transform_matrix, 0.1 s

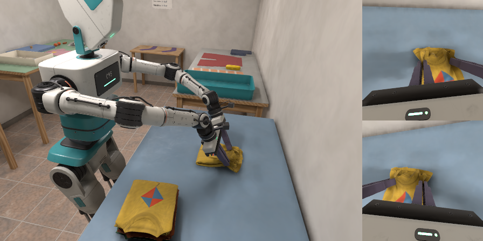R 682 -22 33, 50 18 -85, -7 -97 -25, 4. L 690 98 33, 47 -26 -85, -6 -96 26, 7. Base. Camera 639 -863 691, -17 86 -49, 98 21 3
right matrix: 0.863 -0.072 0.500 0.682 -0.187 -0.965 0.184 -0.022 0.469 -0.252 -0.846 0.033; gripper: 0.004
left matrix: 0.882 -0.063 0.467 0.690 0.067 -0.965 -0.255 0.098 0.466 0.256 -0.847 0.033; gripper: 0.007
base: 0.000 0.000 0.000

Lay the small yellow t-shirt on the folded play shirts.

right matrix: 0.844 -0.072 0.531 0.678 -0.193 -0.965 0.176 -0.021 0.500 -0.252 -0.829 0.044; gripper: 0.000
left matrix: 0.860 -0.065 0.505 0.687 0.076 -0.964 -0.254 0.099 0.504 0.257 -0.825 0.044; gripper: 0.006
